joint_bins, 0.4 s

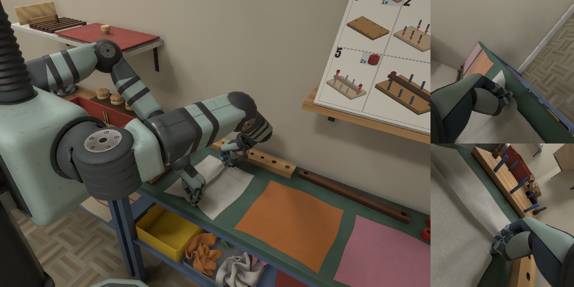R joints 95 19 19 57 -23 -46 -90, 569 -164 11, 1 1 -100, 1 100 1, 0, tips 16 32 102, 19 43 104, 4 33 102, -8 35 48. L joints 103 -14 41 93 2 1 -71, 355 -164 13, -1 -1 -100, 0 100 -1, 0, tips 13 -38 101, 18 -45 106, 4 -44 104, -11 -40 103. Torso joints 721. Base. Camera -157 -570 694, 69 44 -58, 55 -84 2

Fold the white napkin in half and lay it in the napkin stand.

129 128 128 129 128 128 128 0 128 129 127 128 127 127 128 128 128 128 129 128 129 128 128 128 128 128 128 0 128 127 127 128 128 128 128 129 128 128 129 128 128 128 128 128
